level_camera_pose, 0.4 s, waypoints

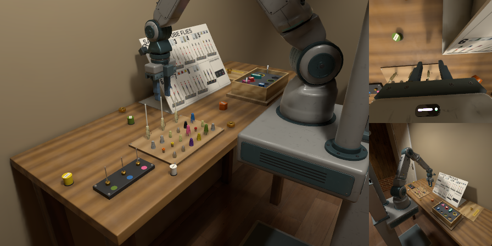R -88 387 979, 0 100 0, 61 0 79, 41. Base. Camera 480, -1 46 89, 100 3 0
R478597495500600500561500579041 B500500500

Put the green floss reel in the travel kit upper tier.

R451602487499600501571500571041
